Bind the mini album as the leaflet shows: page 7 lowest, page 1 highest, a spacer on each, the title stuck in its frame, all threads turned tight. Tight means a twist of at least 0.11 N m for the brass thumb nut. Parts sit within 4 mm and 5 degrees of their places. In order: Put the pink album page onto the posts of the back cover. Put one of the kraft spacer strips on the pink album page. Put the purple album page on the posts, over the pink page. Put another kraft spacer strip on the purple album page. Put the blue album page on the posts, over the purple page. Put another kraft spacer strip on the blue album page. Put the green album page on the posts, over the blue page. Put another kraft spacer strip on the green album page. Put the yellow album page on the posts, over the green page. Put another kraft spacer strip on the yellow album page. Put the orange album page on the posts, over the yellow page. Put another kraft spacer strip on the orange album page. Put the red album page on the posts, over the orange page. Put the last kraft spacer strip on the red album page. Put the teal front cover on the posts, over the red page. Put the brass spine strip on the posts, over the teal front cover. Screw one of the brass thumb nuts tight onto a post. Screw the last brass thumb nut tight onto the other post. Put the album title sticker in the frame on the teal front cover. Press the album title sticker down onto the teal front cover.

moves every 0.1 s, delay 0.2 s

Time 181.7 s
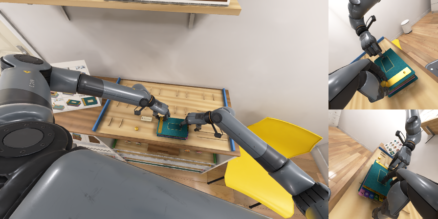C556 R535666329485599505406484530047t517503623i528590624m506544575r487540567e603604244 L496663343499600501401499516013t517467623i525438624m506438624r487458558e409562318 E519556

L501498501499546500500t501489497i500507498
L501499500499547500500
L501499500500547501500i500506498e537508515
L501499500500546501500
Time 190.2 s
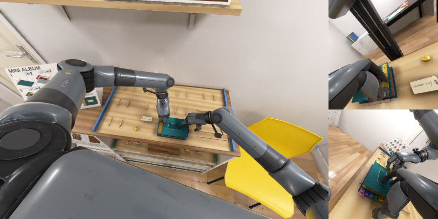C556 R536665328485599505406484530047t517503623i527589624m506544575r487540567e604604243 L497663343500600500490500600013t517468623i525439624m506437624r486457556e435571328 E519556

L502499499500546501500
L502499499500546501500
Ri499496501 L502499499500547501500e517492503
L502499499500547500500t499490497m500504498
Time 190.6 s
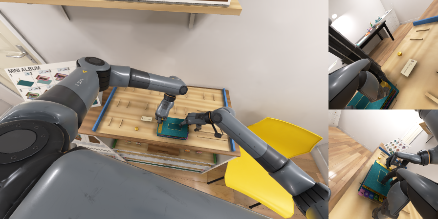C556 R535665328485599504406484530047t517503623i527590624m506544575r487540567e604604243 L497663343500600500556500583013t517468623i525439624m506437624r486457556e446571330 E519556

L501500499499546500500
L501500498499539501500
L501499498500522501500
hold
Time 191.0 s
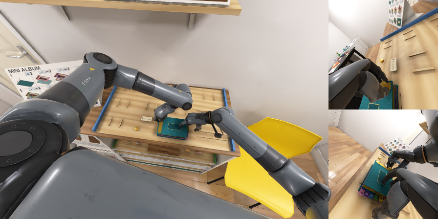C556 R535665328485599504406484530047t517503623i527590625m506544575r487540567e604604243 L498663343500600500596500529013t517468623i525439624m506437624r486457556e451568331 E519556

hold
L500500499500496500500t500492498i500504499m500504499
L500500499500489500500t500497499i500502499m500502499
R501504500 L500499499500472500500t500501500i500499500m500499500
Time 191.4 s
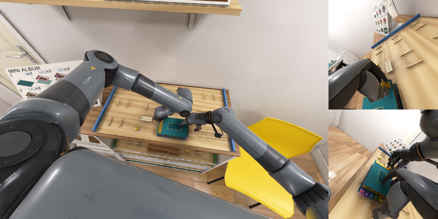C556 R535665328485599504406484530047t517503623i527589625m506544575r487540567e604604243 L498663343499600500599501510014t516468623i525439625m506437624r486457556e451567331 E519556

R501505500 L500499500500455500500e496507498
L500499500500447500500t500502500i500498500m500498500
L500499500500446500500t501502500i500498500m500498500
L499500500500446500500t501503500i500498500m500497500e478504497
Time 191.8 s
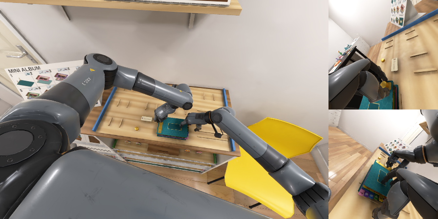C556 R535665328485599504406484530047t517503623i527589625m506544575r487540567e604604244 L498663343499600500588500548017t516470623i525437625m506435624r486457556e450569331 E519556

L499500501500446499500m500499500
L499500501500446499500t500501500i500498500r500500501e467499495
R501504499 L499500500500446499500r500501504
L499501500500446499500r500501505
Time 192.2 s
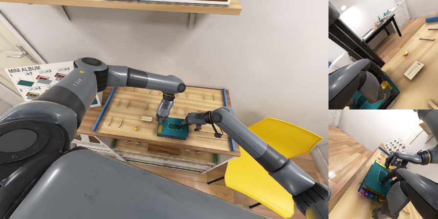C556 R535665329485599505406484530047t517503623i527589625m506544575r487540567e604604244 L498663343499600501524500597022t517472623i525435625m506433624r486457556e441571329 E519556

R501505499 L499501500500445499500t500501500i500499500r500502506e458492487
Ri500496500 L499500500500445499500r500502506
L499500500500447499500
L499501499500455500500r500500503e470485486
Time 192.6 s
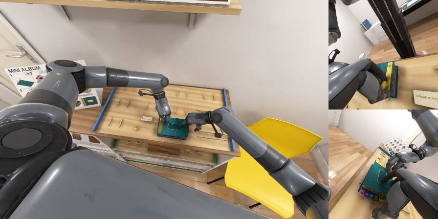C556 R536665328485599504406484530047t517503623i527589625m506544575r487540567e604604243 L498663342499600500445499584023t517473623i525433625m506433624r487458561e424569325 E519556

L500501499501463500500r500500502e481480492
L501501500501466499500
L501500500501470499500
L501500498501475499500
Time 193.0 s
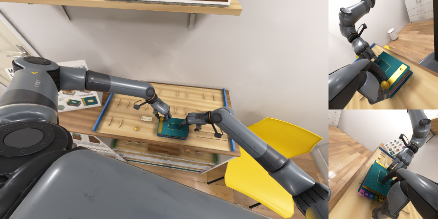C556 R536665328485599505406484530047t517503623i527589624m506544575r487540567e604604244 L497663343498600500404498529024t517474623i525433625m506433624r487460566e412563320 E519556

L502500497501478499500e481520481
L501501498500475499500
L500501499501469500500
L501500499502465500500
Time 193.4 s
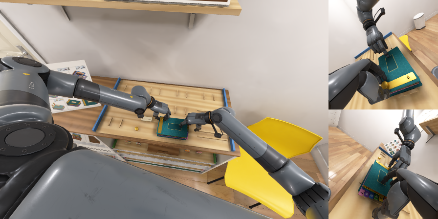C556 R535665328485599505406484530047t517503623i527590624m506544575r487540567e604604244 L497663342499600499401499489024t517473623i525433625m506433624r487460567e406564315 E519556

L501500500502460500500e491552461
L501500501502455500500
L501501501502450500500
L502500501502447500500e524550474
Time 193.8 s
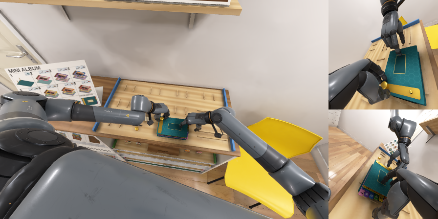C556 R536665328485599505406484530047t517503623i527590624m506544575r487540567e604604244 L498663342499600499420498441024t517473623i525433625m506433624r487460567e399582300 E519556

L501500501501446500500
L501500500501456501500
L502500499501477502500
hold
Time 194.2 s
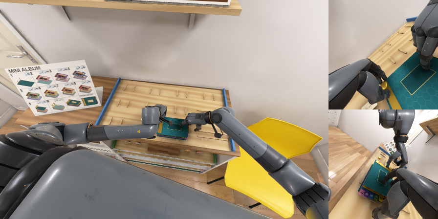C556 R536666328485599505406484530047t517503623i527590624m506544575r487540567e604604244 L497664343501600499485499401024t517474623i525433625m506433624r487460567e408604289 E519556

hold
R501505500
L500500500500501500500t500496500i499506500m500504500
L501500501500503500500
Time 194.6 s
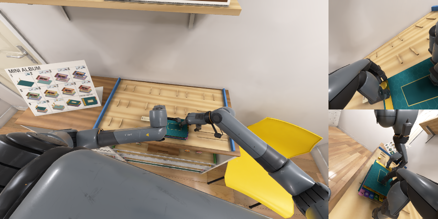C556 R535666328485599505406484530047t517503623i527590624m506544575r487540567e604604244 L498664342499600500505500400024t517474623i525433625m506433624r487460567e414609287 E519556

L501500501500507500500t500496500m500504500
L500500501500513500500t500501500i500501499m500499500
L500500501500523500500t501493498i500504498m500502499r500500499e480480508
Ri499495500 L500500501500535500500t501485496i499507498m500505498r500500497
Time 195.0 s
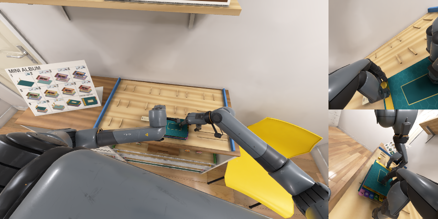C556 R535666329485599505406484530047t517503623i528590624m506544575r487540567e604604244 L498664342499600500500500400017t516471624i525438625m506437624r487460567e412608287 E519556

L499500501500542500500t502479493i499510497m500509496
L499499501500544500500t502479493r500500497
L499499501499542500500i499510497m500508497r500500497e485457524
L499499502499539499500t501482494r500500497
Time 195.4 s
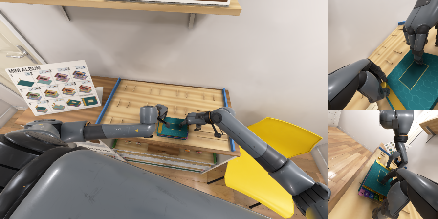C556 R535666329485599505406484530047t517503623i527590624m506544575r487540567e604605244 L498664342499600500454500411014t517469623i525440624m506438623r487460564e403597292 E519556

L500499502499536499500t500483495i499509497m500507498r500500497
Ri499495501 L500499502499533500500t500484495i499508497r500500497
L500499502500531500500t500486496i499507498m500505498
L500499503500529499500t500487496i500506498r500499498
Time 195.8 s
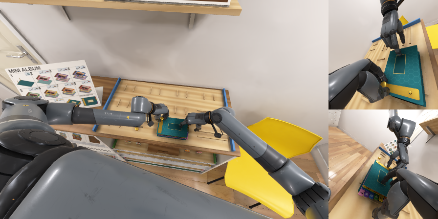C556 R535666329485599505406484530047t517503623i527589624m506544575r487540567e604605244 L498664342499600500412499452013t518469623i525441624m506439624r487460561e399580302 E519556

L499499503499527500500t500488496i500505498m500504498r500499498
L499499504499525501500t500489497m500503499e521473524
L500499503500526501500t499490497m500504499r500499499
R501506499 L500499502500527500500t499488497i499508498m500505498
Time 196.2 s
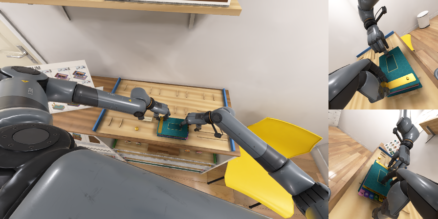C556 R536666329485599505406484530047t517503623i527589625m506544575r487540567e604604244 L497664342500600500400500493013t518469623i525440624m506438624r487459558e406564315 E519556

L500499502499532500500m500506498r500499499
L501499502499540500500r500499499
L501499502499545500500t500489497m500506498
R502505499 L501499502499547500500t500490497i500506498m500505498e533512515
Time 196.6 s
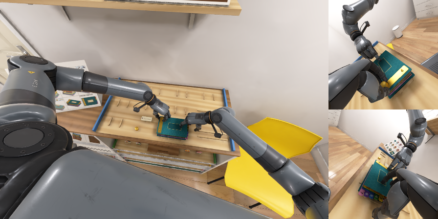C556 R535666329485599505406484530047t517503623i527589625m506544575r487540567e604605244 L497664343499600500406499534013t517468623i525439625m506438624r487458557e412564320 E519556

Ri499496500 L502499502500547501500t500491497m500504498
L502499502500547501500t500492498i500505498
L502499502500547500500m500504499e537505511
L502499501500547500500
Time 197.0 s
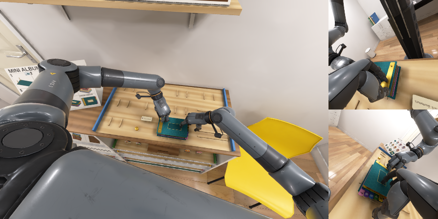C556 R535665328485599505406484530047t517503623i527589625m506544575r487540567e604604243 L497663342500600500448500586014t517469623i525440625m506438624r486457556e425569325 E519556

L502499501500546501500t499490497i500506498
L502499501500546501500e531499506
L502499501500547501500t499491497
L502499500500547501500
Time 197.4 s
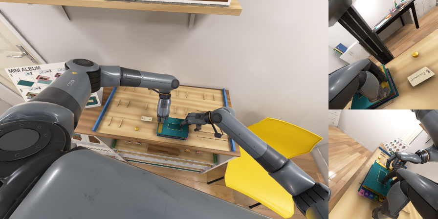C556 R536665328485599505406484530047t517503623i527589624m506544575r487540567e604604243 L497663343500600500515500599014t517469623i525440624m506438624r486457556e439571329 E519556

L503499500500547501500e519494503
L502499500500547501500
L502499499500546501500t500490497m500505498
L502499499500546500500e507489503
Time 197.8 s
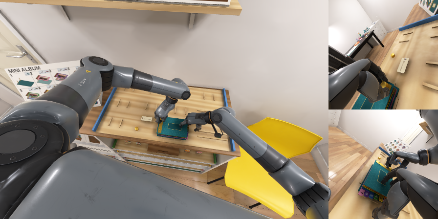C556 R535665328485599504406484530047t517503623i527590624m506544575r487540567e604604243 L497663343500600500575500567014t517469623i525440624m506438624r486457556e449570330 E519556

R501505499 L502499499500533500500t500489497i500507498
L501499499500514500500
hold
hold
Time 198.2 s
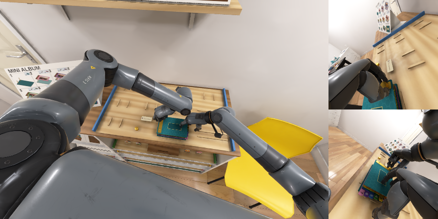C556 R535665328485599504406484530047t517503623i527590624m506544575r487540567e604604243 L498663343500600500599500512014t517469623i525440624m506438624r486457556e451566331 E519556

L501499499500497500500t500493498i500504498m500504498
L501499499500490500500t500498500i500501500m500501500
L501499499501472500500t500501500i500499500m500499500
Ri499496501 L500499499501455501500t500502500i500499500m500499500
